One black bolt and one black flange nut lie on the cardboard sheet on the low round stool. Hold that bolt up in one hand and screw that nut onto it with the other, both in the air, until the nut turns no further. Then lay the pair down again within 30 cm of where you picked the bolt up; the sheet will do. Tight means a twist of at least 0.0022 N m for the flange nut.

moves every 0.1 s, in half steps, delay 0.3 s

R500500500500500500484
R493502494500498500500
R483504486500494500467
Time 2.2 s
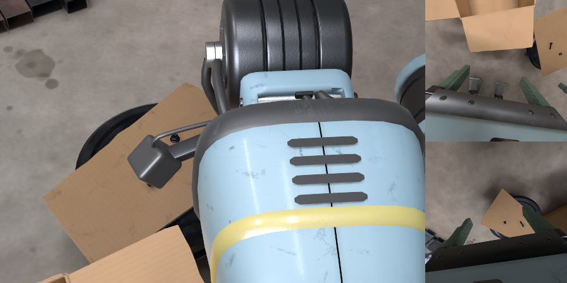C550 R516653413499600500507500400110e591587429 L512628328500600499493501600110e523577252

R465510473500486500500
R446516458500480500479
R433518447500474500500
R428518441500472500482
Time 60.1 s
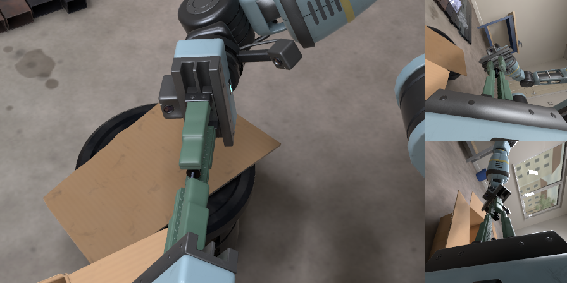C550 R498632351489500401495400500021e570595416 L498632346510500599550413495008e548592256

R500500500511502618500e502502492
R500500500511502618500
R500500500511502618500
R500500500512502618500
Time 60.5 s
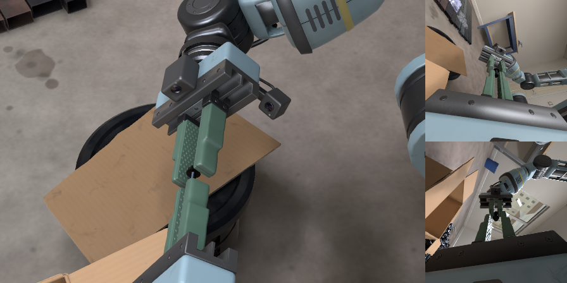C550 R498632351490500401567426493021e571596411 L498632346510500599550413495008e548592256

R500500500512502618500
R500500500508500601479
R500500500502500519500
R500500500494500431500
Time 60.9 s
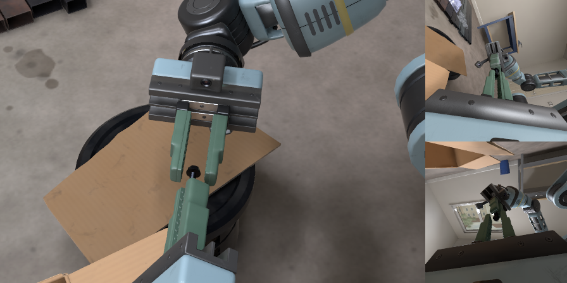C550 R498632351490500401598517490021e571597409 L498632346510500599550413495008e548592256

R500500500490498390500
R500500500489498382500
R500500500490498380500
R500500500489500382500e497496520
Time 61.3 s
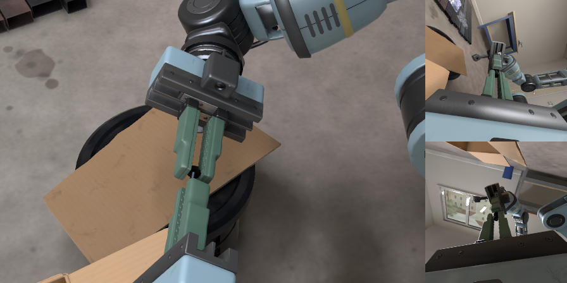C550 R498632351490500401594533490012e571597408 L498632346511500599550413495008e548592256

R500500500489498382500
R500500500489498382500
R500500500489498382500
R500500500490500389500
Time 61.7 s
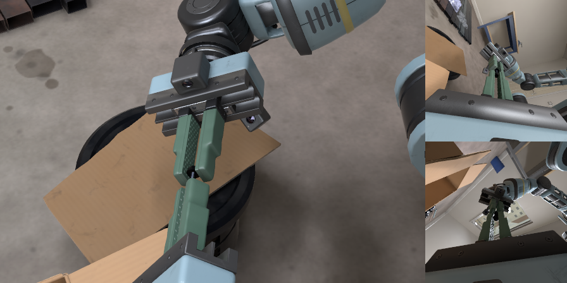C550 R498632351489500401584447491012e571596411 L498632346510500599550413495008e548592256

R500500500492500416500
R500500500495500443500
R500500500496498458500
R500500500497498462500
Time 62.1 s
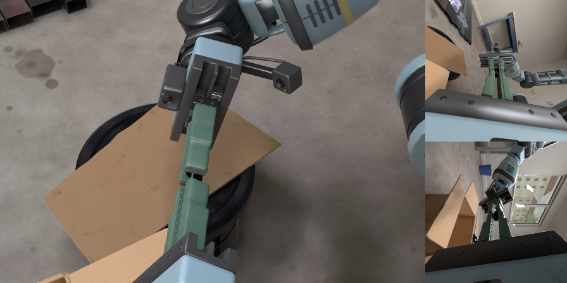C550 R498632351490500401514401499012e570595415 L498632346510500599550413495008e548592256

R500500500497500462500
R500500500496500456500e497496514
R500500500493500428500
R500500500491498401500
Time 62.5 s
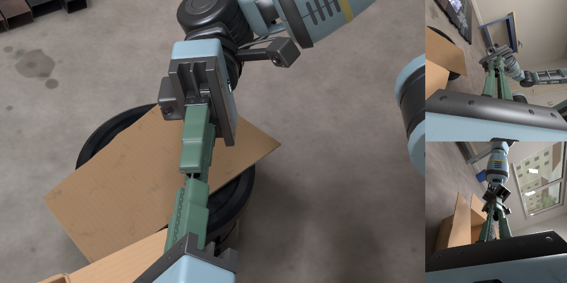C550 R498632351490500401476403502012e569595416 L498632346510500599550413495008e548592256

R500500500490498387500
R500500500489498382500
R500500500489500382500e488492526
R500500500489498382500
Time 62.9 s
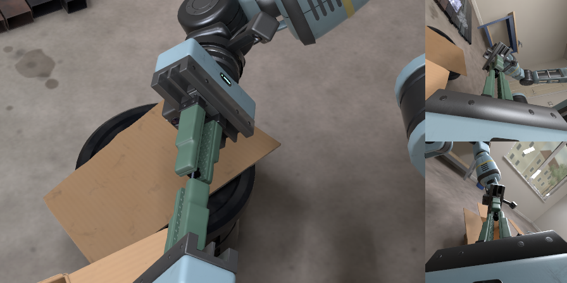C550 R498632350489500401438422507012e568594419 L498632346510500599550413495008e548591256

R500500500489498382500
R500500500489498382500
R500500500489498382500
R500500500489498382500e481488528
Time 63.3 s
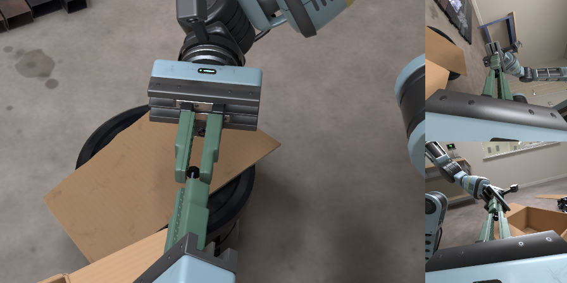C550 R498632350489500401401499511012e566592424 L498632346510500599550413495008e548591256

R500500500489500382500
R500500500490500390500
R500500500494498433500
hold
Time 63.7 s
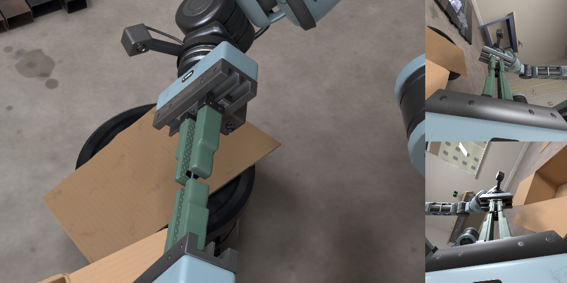C550 R498632350490500401446584505012e562590429 L498632346510500599550413495008e548592256

hold
R502500500500500500500
hold
R500500500500500508510
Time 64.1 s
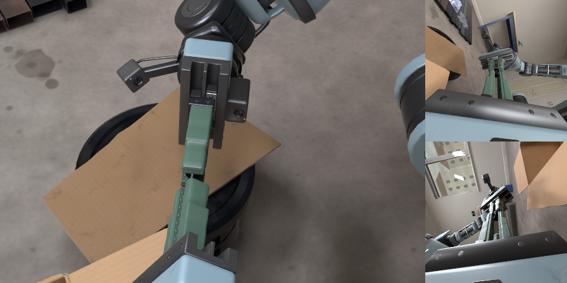C550 R498632350490500401496600501012e560589432 L498632346510500599550413495008e548592256

R500500500504500550509
R500500500508500593500
R500500500511502614500
R500500500511502618500
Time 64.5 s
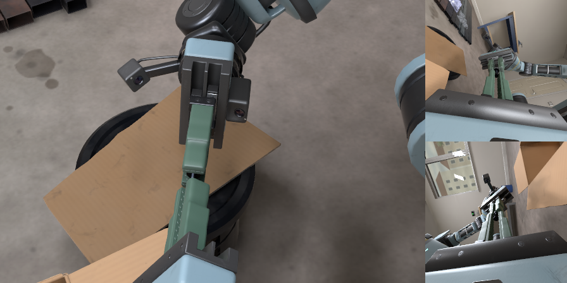C550 R498632350490500401493600501020e560589432 L498632346510500599550413495008e548592256

R500500500511500618500e513508481
R500500500511500618500
R500500500511502616500
R500500498511502616500
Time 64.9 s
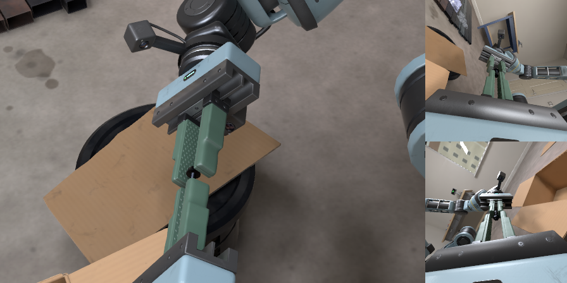C550 R498632350490500401425566508021e564591427 L498632346510500599550413495008e548592256

R500500500511500618500
R500500500511500618500
R500500500511502618500
R500500500511502618500e506504483
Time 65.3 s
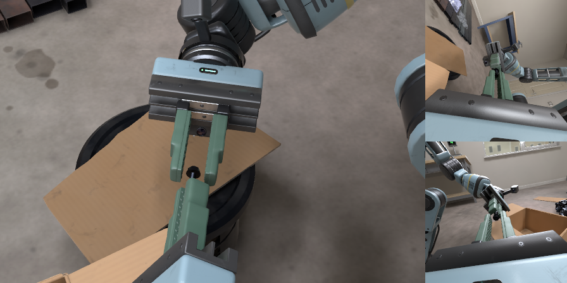C550 R498632350489500401402482510021e567593422 L498632346510500599550413495008e548592256

R500500500511500618500
R500500498511500616500
R500500498511502618500
R500500500511502618500
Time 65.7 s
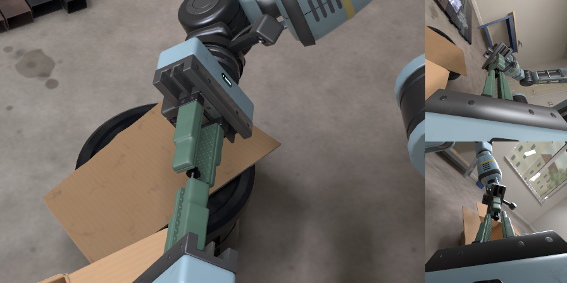C550 R498632351489500401453412505021e569595418 L498632346510500599550413495008e548592256

R500500500512502618500
R500500500513502616500
R500500500511500618500
R500500500511500618500
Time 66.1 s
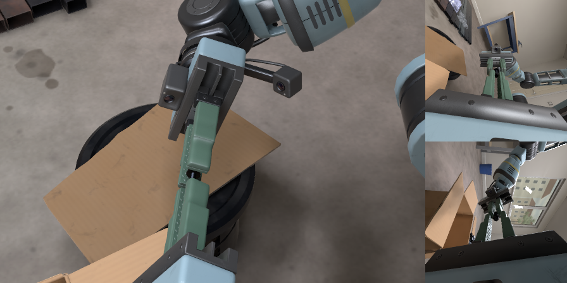C550 R498632350489500401539408496021e570596413 L498632346510500599550413495008e548592256

R500500500511502618500
R500500500511502618500
R498500500511502618500
R500500498510500601479
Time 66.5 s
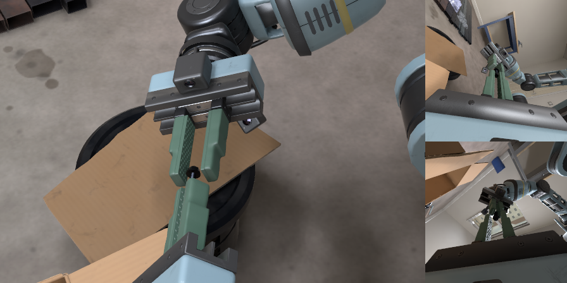C550 R498632350490500401592463491021e571596409 L498632346510500599550413495008e548592256

R500500500504500519500
R500500500494500431500e499498514
R500500500490500390500
R500500500489498382500
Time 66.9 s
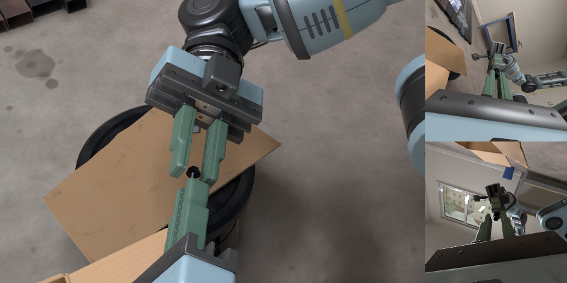C550 R498632350490500401584554491018e571597406 L498632346510500599550413495008e548592256

R500500500488498380500
R500500500489498382500
R500500500489498382500
R500500500489498382500
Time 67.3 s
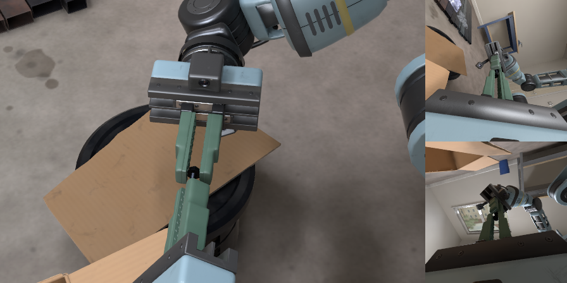C550 R498632350490500401599490490011e571596409 L498632346511500599550413495008e548591256

R502500500489500382500e496496524
R502500500489500382500
R502500500489498382500
R500500500489498384500
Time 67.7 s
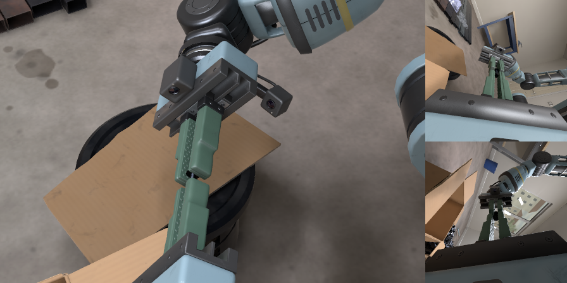C550 R498632350490500401553416495011e570596412 L498632346510500599550413495008e548591256

R500500500489498382500
R500500500489498382500
R500500500488498382500e490494524
R500500500488498382500
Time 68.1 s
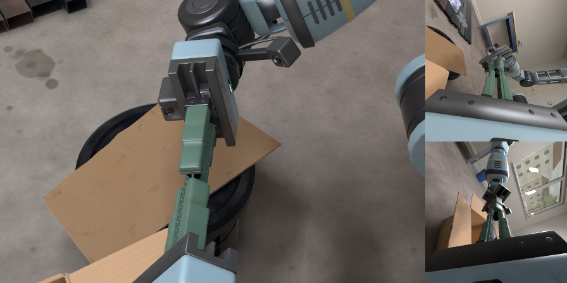C550 R498632350489500401468405503011e570595417 L498632346510500599550413495008e548591256

R500500500489498382500
R500500500489498384500
R500500500489498382500
R500500500489498382500e485488529
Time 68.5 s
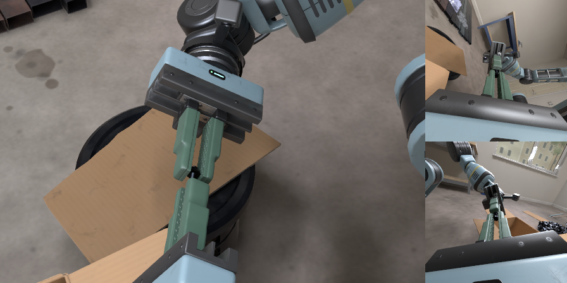C550 R498632350489500401411456510011e567594421 L498632346510500599550413495008e548592256

R500498500489498382500
R500500502489498384500
R500500500489500384500
R500500500490500390500
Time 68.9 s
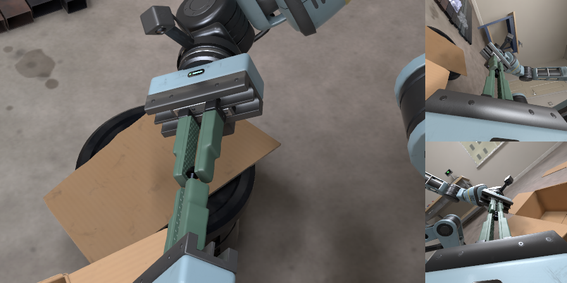C550 R498632350490500401410543509011e565592426 L498632346510500599550413495008e548592256

R500498500494498431500
hold
R500500502499500498500
R500500500
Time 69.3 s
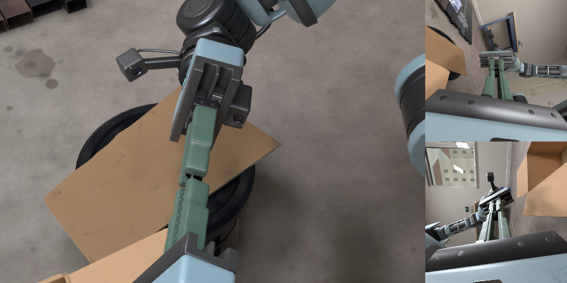C550 R498632350489500401476597503011e561590431 L498632346510500599550413495008e548592256

R500500500500500508510
R500500500505500548500
R500500500509502589500
R500500500509502607500e514508483
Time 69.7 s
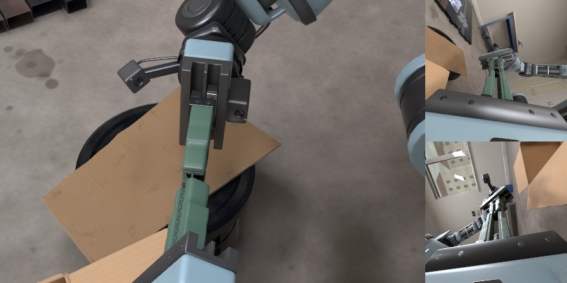C550 R498632350490500401496600500011e561589432 L498632346510500599550413495008e548592256

R502500500510500613500
R500500500511500614500
R500500498510502611500
R500502500510502611500
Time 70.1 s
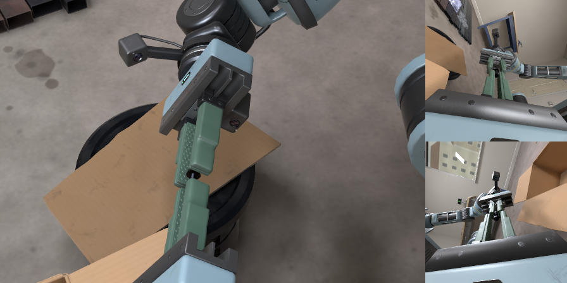C550 R498632350489500401453588505021e563591429 L498632346510500599550413495008e548592256

R500500500510500611500
R500500500510500611500
R500502500510502611500
R500500498510502613500
